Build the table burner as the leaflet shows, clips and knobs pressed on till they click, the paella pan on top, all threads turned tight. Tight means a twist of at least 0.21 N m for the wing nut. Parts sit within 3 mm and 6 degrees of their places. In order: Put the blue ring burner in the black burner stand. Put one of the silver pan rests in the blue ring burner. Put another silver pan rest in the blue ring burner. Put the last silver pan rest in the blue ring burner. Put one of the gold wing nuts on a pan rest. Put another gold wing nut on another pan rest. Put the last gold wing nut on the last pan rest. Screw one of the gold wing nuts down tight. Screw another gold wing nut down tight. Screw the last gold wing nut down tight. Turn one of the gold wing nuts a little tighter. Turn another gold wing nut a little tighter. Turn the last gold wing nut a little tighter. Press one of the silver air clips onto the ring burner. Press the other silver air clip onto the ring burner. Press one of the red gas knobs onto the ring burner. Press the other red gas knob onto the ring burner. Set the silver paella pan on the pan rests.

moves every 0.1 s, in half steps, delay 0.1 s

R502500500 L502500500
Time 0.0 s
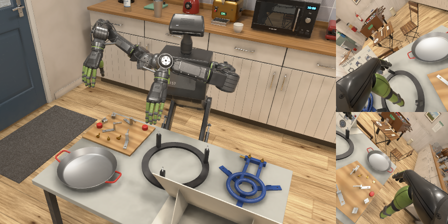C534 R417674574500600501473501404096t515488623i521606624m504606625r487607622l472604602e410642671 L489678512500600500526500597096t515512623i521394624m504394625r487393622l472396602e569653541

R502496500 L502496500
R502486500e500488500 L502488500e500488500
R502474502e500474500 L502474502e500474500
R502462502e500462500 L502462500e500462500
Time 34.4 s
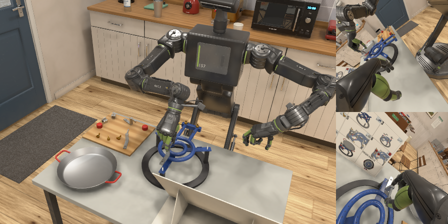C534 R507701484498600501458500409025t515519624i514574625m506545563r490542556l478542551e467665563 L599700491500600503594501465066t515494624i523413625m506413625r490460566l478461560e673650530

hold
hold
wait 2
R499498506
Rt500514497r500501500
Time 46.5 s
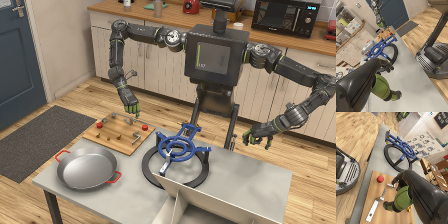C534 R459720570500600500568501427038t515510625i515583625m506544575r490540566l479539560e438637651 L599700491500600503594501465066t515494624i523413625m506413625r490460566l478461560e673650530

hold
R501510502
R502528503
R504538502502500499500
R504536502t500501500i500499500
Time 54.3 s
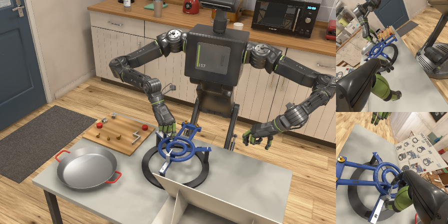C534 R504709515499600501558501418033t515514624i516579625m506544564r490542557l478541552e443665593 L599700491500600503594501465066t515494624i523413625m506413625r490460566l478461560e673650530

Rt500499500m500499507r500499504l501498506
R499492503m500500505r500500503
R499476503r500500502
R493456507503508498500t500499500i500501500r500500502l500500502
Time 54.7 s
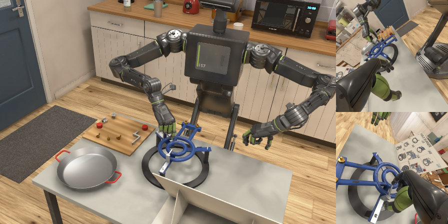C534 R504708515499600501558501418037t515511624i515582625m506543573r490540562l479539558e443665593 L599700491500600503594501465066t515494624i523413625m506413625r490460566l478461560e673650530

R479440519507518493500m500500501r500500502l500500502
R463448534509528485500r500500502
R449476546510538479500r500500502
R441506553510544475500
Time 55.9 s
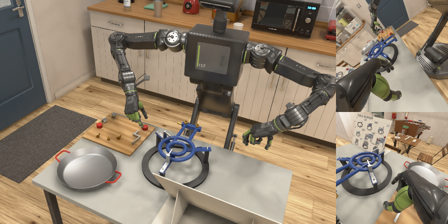C534 R474713543548587490476502403038t515510624i515583625m506543574r490540566l478539560e435650640 L599700491500600503594501465066t515494624i523413625m506413625r490460566l478461560e673650530

R468536531495526484500
R479526519496516491500
R482522516497514492500
R482522516496514493500
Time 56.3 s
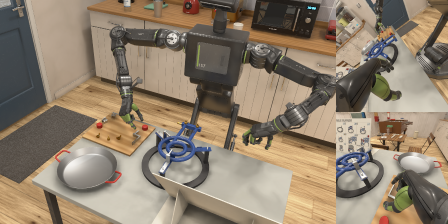C534 R467721549554581477458502409038t515510624i515583625m506543574r490540566l478539560e436644646 L599700491500600503594501465066t515494624i523413625m506413625r490460566l478461560e673650530

R485522517496514493500
R489518512498510494500
R494516509498508497500
R494514506498506497500 Le497500499
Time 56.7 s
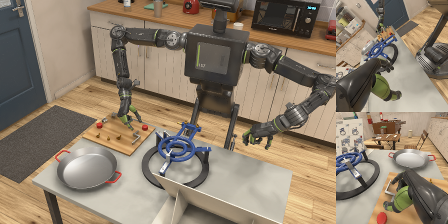C534 R464724552555578471451502413038t515510624i515583625m506543574r490540566l478539560e437643648 L599700491500600503594501465066t515494624i523413625m506413625r490460566l478461560e673650530

R497512509498506497500
R496510505
hold
hold
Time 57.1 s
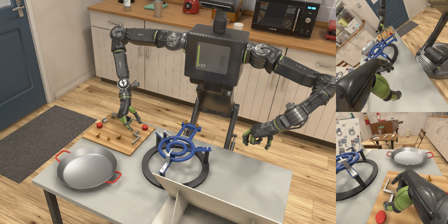C534 R464727553556577469449502414038t515510624i515583625m506543574r490540566l478539560e437644648 L599700491500600503594501465066t515494624i523413625m506413625r490460566l478461560e673650530

hold
hold
R501516502501502502500
R502530503499504503500
R502534503
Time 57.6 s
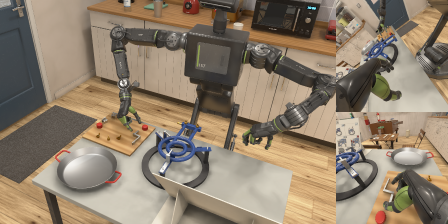C534 R464728553555577469448502415038t515510624i515583625m506543574r490540566l478539560e437645648 L599700491500600503594501465066t515494624i523413625m506413625r490460566l478461560e673650530

R503532505498504501500
R501528502
R501526502
R501520502
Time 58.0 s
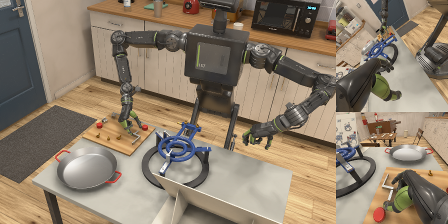C534 R464735554554578467446501416038t515510624i515583625m506543574r490540566l478539560e438651647 L599700491500600503594501465066t515494624i523413625m506413625r490460566l478461560e673650530

R498514501
R500508500
hold
hold
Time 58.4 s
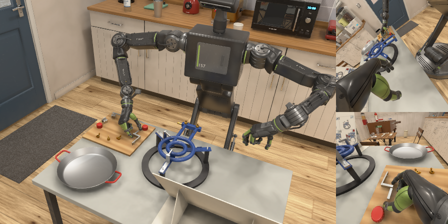C534 R464738554554578467446501416038t515510624i515583625m506543574r490540566l478539560e438654647 L599700491500600503594501465066t515494624i523413625m506413625r490460566l478461560e673650530

Rt500505500i500495500
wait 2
Rt500504500i500495500
Rt499504500
Ri499495500
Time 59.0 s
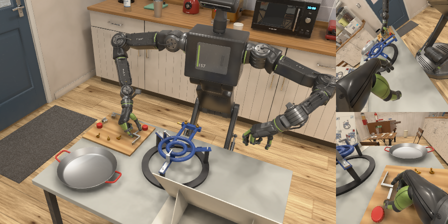C534 R464738554553578467446501416032t516515624i515579625m506543574r490540566l478539560e438654647 L599700491500600503594501465066t515494624i523413625m506413625r490460566l478461560e673650530

Rt499504500i499496500
Rt499504500i499495500
Rt499500500i500495500
Rt500501500i501498500
Rt500505499i501495499m500500499r500500499l501500499
R501504504500500500500t500509499i501492499m500500497r500500497l501500497
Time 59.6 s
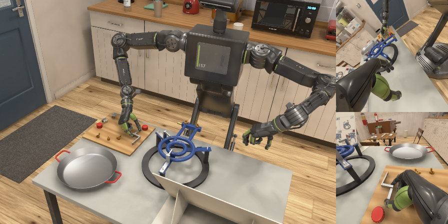C534 R464738554553578466446501416027t515517624i515575626m506543574r490540566l478539560e438654647 L599700491500600503594501465066t515494624i523413625m506413625r490460566l478461560e673650530

hold
Ri500492499m500500497r500500497
R500502500t499508499m500500497r500500497l501500497
Rm500500497
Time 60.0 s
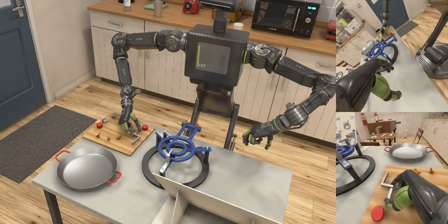C534 R464738554553578466446500416026t516519624i516575626m506543571r490540563l479539557e438654648 L599700491500600503594501465066t515494624i523413625m506413625r490460566l478461560e673650530

Rm500500497r500500497
R499498503t500508499m500500497r500501497l500500498
R499488503
R500478500i501492499m500500497l500501498
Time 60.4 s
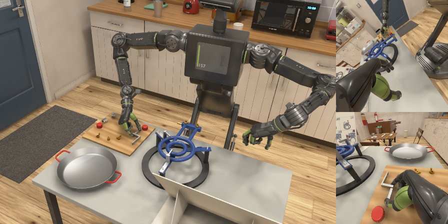C534 R464738554553578466446501416025t515519624i515574625m507543567r490540559l479539554e438654648 L599700491500600503594501465066t515494624i523413625m506413625r490460566l478461560e673650530

R502470499t501507499i501493499m500501498r499501499
R501468502t501504499i501495499m500501499r499502500
R501470502t501505499m500501501l500501501
R499474498501500504500t500506499i500494499r500501501
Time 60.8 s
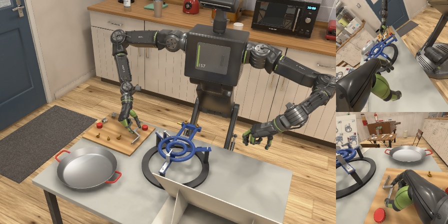C534 R464732554553578466446501416026t515518624i515574625m507544565r490541558l479540553e437648648 L599700491500600503594501465066t515494624i523413625m506413625r490460566l478461560e673650530

R501480497505500511500t500508499i500493499m500500501
R502486496509500513500r500500499l500500499
R504488499512500518500i501492499m500500499
R506484498519500533500t501508499m500500498
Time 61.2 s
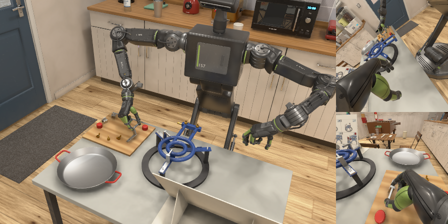C534 R464728554549581468446500416026t515518624i514574625m507545566r490542559l478541553e437644648 L599700491500600503594501465066t515494624i523413625m506413625r490460566l478461560e673650530

R508480497528500544500r500501499l500501499
R511480498533500550500
R511482498533498550500
R508488497527498542500e498562453
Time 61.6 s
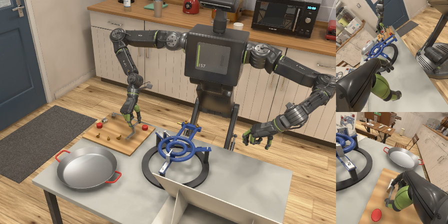C534 R464724553522597486445500416026t515518624i515574625m507544564r490543557l478542552e437649645 L599700491500600503594501465066t515494624i523413625m506413625r490460566l478461560e673650530

R505494497518500531500
R502496499509500518500
hold
hold
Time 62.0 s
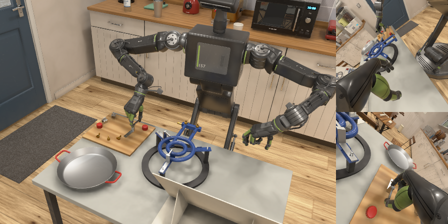C534 R465722554499600501446500416026t515518624i515574625m507544564r490543557l478542552e437659637 L599700491500600503594501465066t515494624i523413625m506413625r490460566l478461560e673650530

hold
hold
hold
R501502497
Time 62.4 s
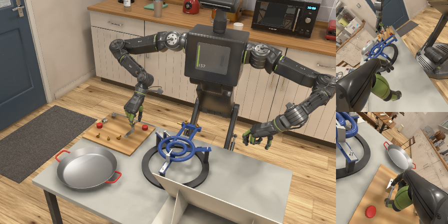C534 R465722554499600501446500416026t516518624i515574625m507544564r490543557l478542552e437659637 L599700491500600503594501465066t515494624i523413625m506413625r490460566l478461560e673650530

hold
hold
hold
R503486501t500512498i502488498
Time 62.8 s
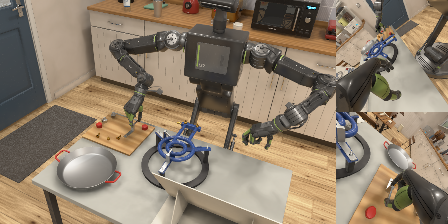C534 R465723553499600501446500416026t516518624i515574625m507544564r490543557l478542552e437660637 L599700491500600503594501465066t515494624i523413625m506413625r490460566l478461560e673650530

R506468498500496500500t500515497i502486497r500500499
R518446488498482501500i502485497m500501499
R535430477498466501500l500500499
R552424466497452499500t501515498
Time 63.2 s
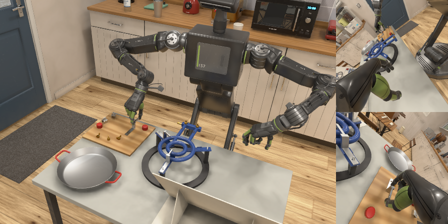C534 R466716552499600500451500413025t515519624i515574625m507545564r490543557l478542552e436658637 L599700491500600503594501465066t515494624i523413625m506413625r490460566l478461560e673650530

R564426458497442499500
R568434453496436498500
R568442451498434497500
R568452451498434497500
